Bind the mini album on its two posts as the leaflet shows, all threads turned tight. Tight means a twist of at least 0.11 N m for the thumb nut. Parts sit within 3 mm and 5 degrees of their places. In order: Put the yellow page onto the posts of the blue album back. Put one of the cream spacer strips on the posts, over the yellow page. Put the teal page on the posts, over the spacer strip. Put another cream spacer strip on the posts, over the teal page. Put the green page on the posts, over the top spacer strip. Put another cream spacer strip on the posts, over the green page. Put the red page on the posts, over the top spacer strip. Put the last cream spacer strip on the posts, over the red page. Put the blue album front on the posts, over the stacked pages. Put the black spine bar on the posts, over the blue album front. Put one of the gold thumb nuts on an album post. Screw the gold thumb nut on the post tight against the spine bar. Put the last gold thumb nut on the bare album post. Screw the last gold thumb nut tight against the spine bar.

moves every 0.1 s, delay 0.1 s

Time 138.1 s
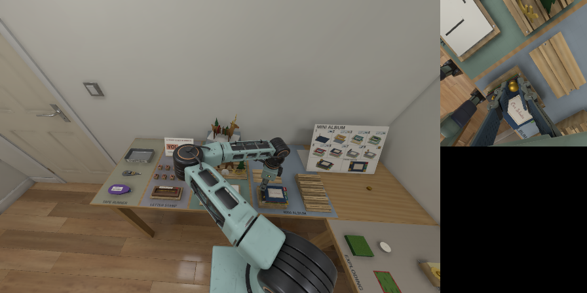C545 R562671351500600500547500588020e480588322

R500500500500557500500e500496500
R500501500500558500500e502496501
R500500500500558500500e500497500
R500500500500557500500e500496500
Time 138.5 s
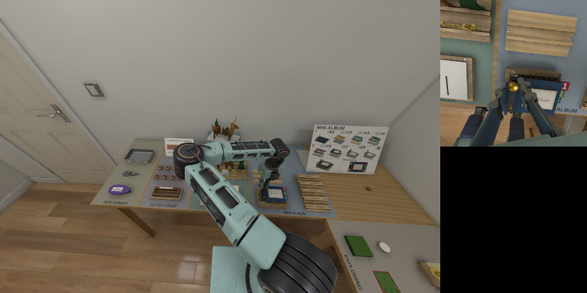C545 R562671352500600500597500522020e480586323

R500501500500553500500e502497501
R500501500500533500500
R500500500500511500500
hold
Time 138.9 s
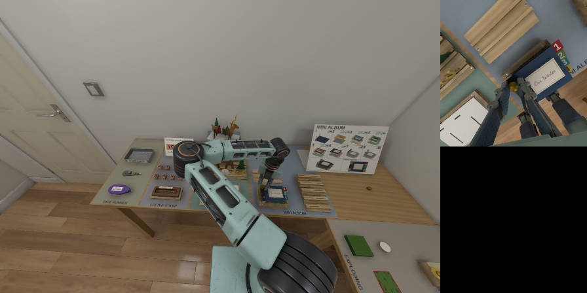C545 R562671352500600500588500453020e481584323

hold
R500500500500498500513
R500500500500493500500
R500500500500474500500e500503500
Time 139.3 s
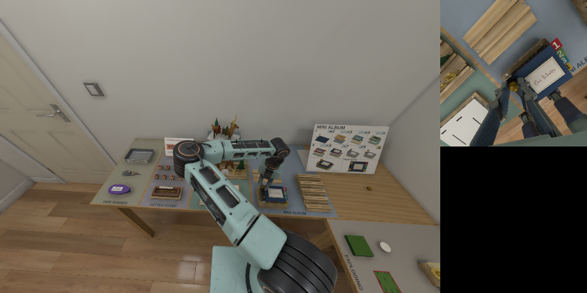C545 R562671351500600500588500453021e481584323

R500500500500454500500e500505500
R500501500500445500500e500505500
R500500500500443500500e500503500
R500501501500444500500e500504500
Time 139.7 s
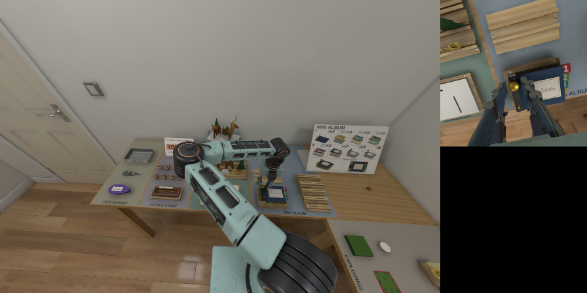C545 R562671351500600500600500509033e480586323

R500501501500443500500e500504500
R499500500500444500500e499506500
R500500499500443500500e499506499
R500500499500443500500e500504500
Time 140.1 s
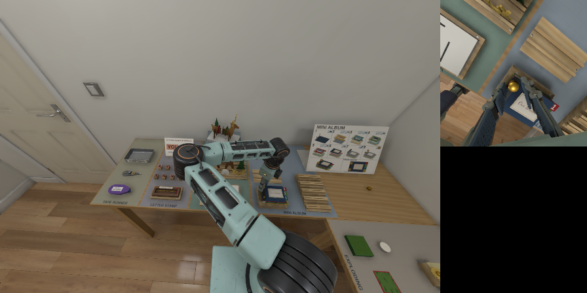C545 R562671352500600500559500581033e480588322

R500500500500443500500e501506500
R500500500500444500500e501508500
R500501500500444500500
R500501500500444500500e501506500
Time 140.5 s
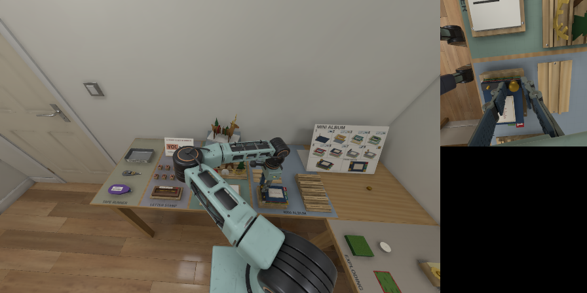C545 R562671351500600500488500599033e480590322

R500500500500444500500e501507500
R500500501501443500500e499506499
R500500501501443500500e500508499
R501501500500443500500
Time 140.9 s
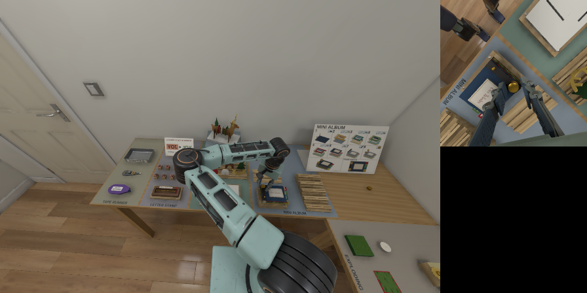C545 R562670351500600500411500547033e480592322

R500501500500443500500e499507499
R500500500500443500500e500510499
R500500500500443500500
R500501500500444500500e500508499
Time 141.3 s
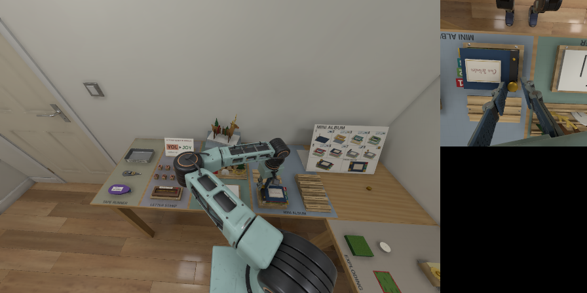C545 R562671351500600500407500463033e480596321

R500500500500444500500e499511498
R500500500500444500500e499511498
R500500500501447500479
R500500500501468500500e500505499
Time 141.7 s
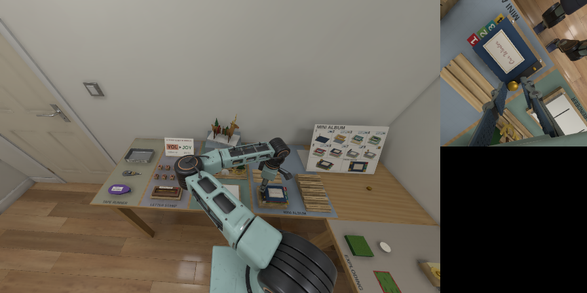C545 R562671351500600500467500406033e480600321

R500500500500489500500
hold
hold
hold
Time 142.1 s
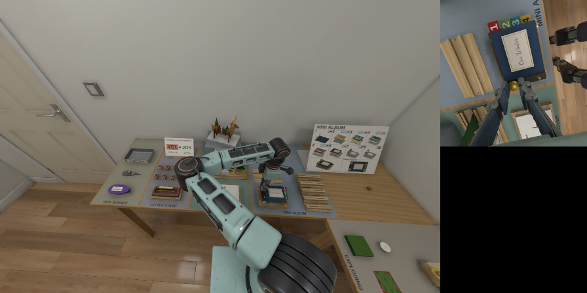C545 R562671351500600500496500400021e480601321

R500500500500504500500
R500500500500523500500e499496500
R500500500500543500500e500493501
R500501500500553500500e500492501
